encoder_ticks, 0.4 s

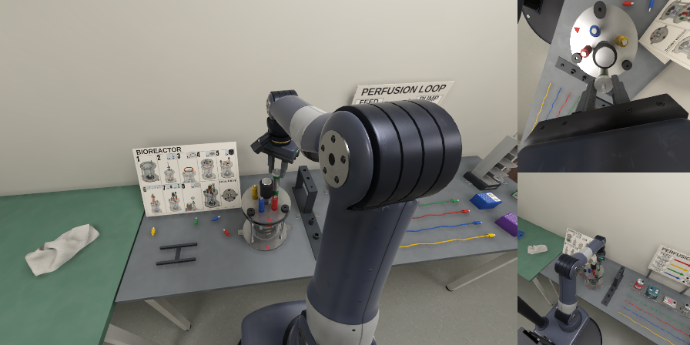R joints -4 22 80 0 78 43, 490 30 315, 1 0 -100, 64 77 0, 31. Torso joints 533. Base. Head -7 44. Camera 21 144 764, 72 -8 -69, -11 -99 0
2003,2297,2961,2048,2931,2542,31,533,0,0,2048,1973,2544

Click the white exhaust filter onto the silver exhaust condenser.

2002,2307,2973,2048,2912,2543,0,532,0,0,2048,1974,2544
